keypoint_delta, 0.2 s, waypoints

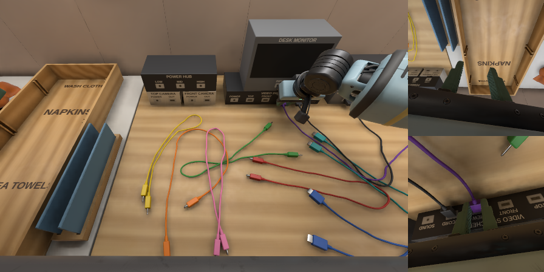R 267 398 440, 0 86 51, -100 0 0, 19. L -391 195 250, 7 97 25, -97 0 26, 45. Base. Head 0 53. Camera 429, 0 80 60, 100 0 0

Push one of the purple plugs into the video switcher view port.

R500499500518501497482501497 L500499500500500502499501501 B500500500 E500499
